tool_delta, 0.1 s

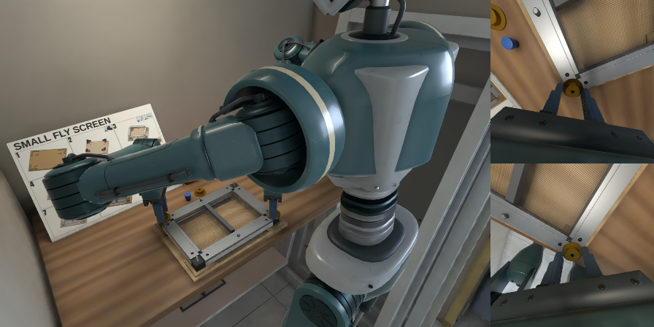R 57 597 679, -1 100 1, 14 -1 99, 35. L -262 597 678, 0 100 0, 3 0 -100, 35. Base. Camera 1479, -2 54 84, 100 4 0

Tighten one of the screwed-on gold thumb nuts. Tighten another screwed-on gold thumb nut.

R500500502500500441482 L500500503500500441482
